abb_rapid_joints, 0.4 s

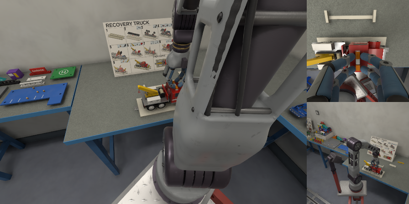R joints 47 -1 134 0 47 73, 540 -246 925, 0 0 -100, -50 -87 0, 11, tips 18 -13 146, 18 14 147, -18 14 146, -18 -14 146. Torso joints 300. Base. Camera 299 134 1271, 48 -48 -73, -71 -70 0
MoveAbsJ [47.3,-1.0,134.2,-0.1,46.7,72.5], vmax, fine, tool0;
g_MoveTo 11.5;
Set_thumb [18.5,-13.4,146.4];
Set_index [18.4,14.1,146.5];
Set_middle [-18.4,13.8,146.3];
Set_ring [-18.4,-13.7,146.4];
Set_torso [299.7];
Set_base [0.0,0.0,0.0];

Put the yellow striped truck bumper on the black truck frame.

MoveAbsJ [47.3,-1.7,133.6,-0.1,48.1,72.5], vmax, fine, tool0;
g_MoveTo 16.1;
Set_thumb [18.5,-15.5,146.4];
Set_index [18.4,15.4,146.5];
Set_middle [-18.4,15.2,146.2];
Set_ring [-18.4,-16.2,146.4];
Set_base [0.1,0.2,0.0];
